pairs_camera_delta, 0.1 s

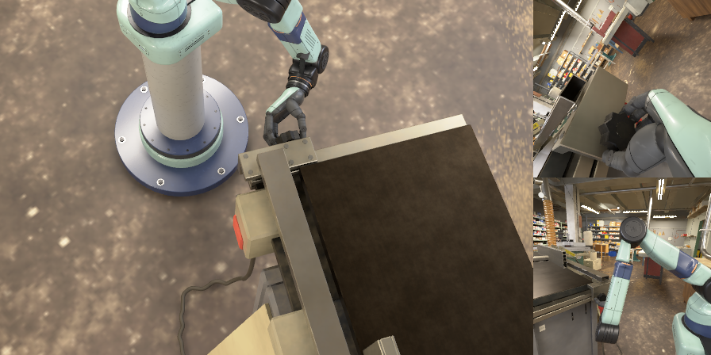R 56 -87 1636, 27 91 -32, -96 28 -1, 48, tips 19 16 125, 21 81 127, 1 76 127, -12 62 122, -28 65 109. Camera 2295, 6 -37 -93

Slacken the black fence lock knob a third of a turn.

position x=+6 y=-3 z=-6 rotation rx=-1.1 ry=-0.8 rz=-0.6 grip=-15 thumb thumb_x=+0 thumb_y=+41 thumb_z=-14 index index_x=+0 index_y=-38 index_z=-10 middle middle_x=+3 middle_y=-22 middle_z=-7 ring ring_x=+0 ring_y=-4 ring_z=-2 little little_x=+0 little_y=+0 little_z=+0
